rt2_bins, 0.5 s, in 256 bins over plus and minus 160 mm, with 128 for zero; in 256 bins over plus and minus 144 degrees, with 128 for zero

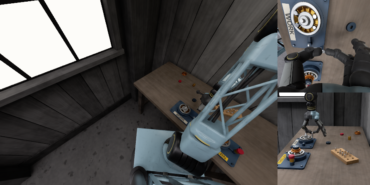R 422 -286 968, 0 -1 -100, 74 -68 1, 7, tips 0 -17 157, 30 95 176, 0 14 159, -30 97 176. Base. Camera 12 209 1689, 58 5 -81, 9 -100 0

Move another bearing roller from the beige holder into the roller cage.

0 115 185 116 128 128 124 255 128 128 128 128 128 128 128 128 128 128 128 128 128 128 128
